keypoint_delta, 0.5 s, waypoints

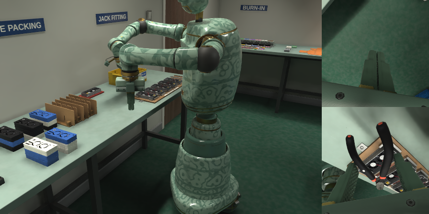R -195 463 1553, 27 95 15, -47 0 88, 55. L -119 419 1007, -1 100 0, 100 1 10, 0. Base. Camera 607, 0 38 92, 100 0 0

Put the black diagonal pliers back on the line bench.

R501500501495499507503499492 L501500501504499500494499499 B530568589
